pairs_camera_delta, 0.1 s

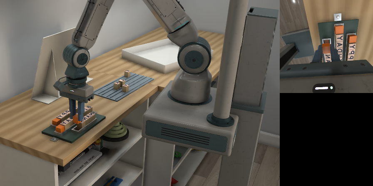R -222 82 1354, -6 91 40, -89 -23 39, 21. Base. Camera 1505, 5 -91 -40

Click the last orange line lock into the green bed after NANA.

position x=-1 y=+4 z=+2 rotation rx=+0.3 ry=-0.1 rz=+0.4 grip=-8 | base forward=+0 left=+0 turn_left=+0.0
